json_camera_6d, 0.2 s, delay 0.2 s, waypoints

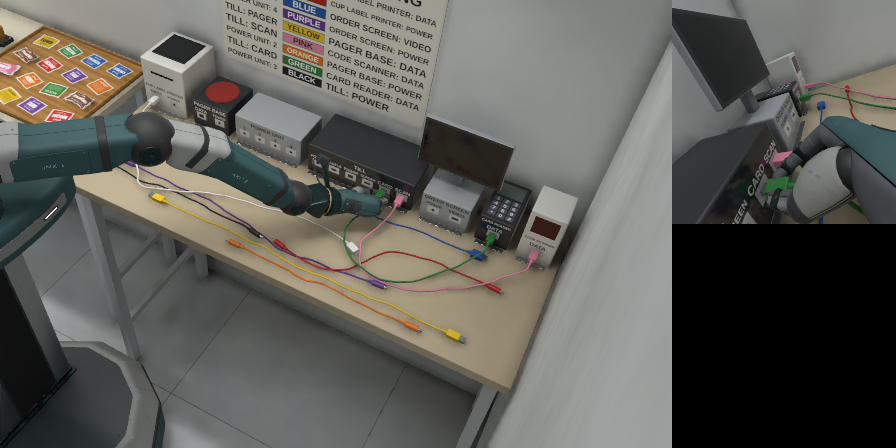R 102 -70 1623, 45 -26 86, 84 45 -31, 2, tips 12 35 124, 16 59 126, 7 45 63. Base. Camera 2039, 6 -67 -74
{"arm": {"position": [0.102, -0.070, 1.623], "rotation": [0.306, -0.857, -0.415, 0.840, 0.448, -0.306], "gripper": 0.002, "thumb": [0.012, 0.035, 0.124], "index": [0.016, 0.059, 0.126], "middle": [0.007, 0.045, 0.063]}, "base": [0.000, 0.000, 0.000]}

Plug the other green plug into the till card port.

{"arm": {"position": [0.104, -0.081, 1.634], "rotation": [0.301, -0.860, -0.412, 0.850, 0.438, -0.293], "gripper": 0.000, "thumb": [0.019, 0.070, 0.107], "index": [0.023, 0.023, 0.106], "middle": [0.007, 0.045, 0.064]}, "base": [0.000, 0.000, 0.001]}
